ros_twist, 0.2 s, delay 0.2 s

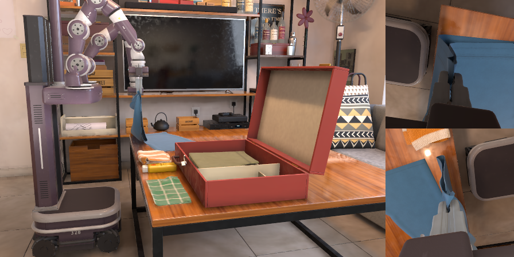R 342 -183 308, 0 0 -100, -100 0 0, 3. L 344 217 186, 0 0 -100, 100 0 0, 7. Base. Camera 241 -1841 423, 22 96 -18, 98 -22 0

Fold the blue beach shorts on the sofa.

right_twist: {linear: {x: -0.050, y: -0.009, z: -0.005}, angular: {x: 0.00, y: 0.00, z: 0.00}}
right_gripper: {position: 0.000}
left_twist: {linear: {x: -0.049, y: -0.011, z: 0.002}, angular: {x: 0.00, y: 0.00, z: 0.00}}
left_gripper: {position: 0.006}
cmd_vel: {linear: {x: 0.053, y: 0.009}, angular: {z: -0.01}}
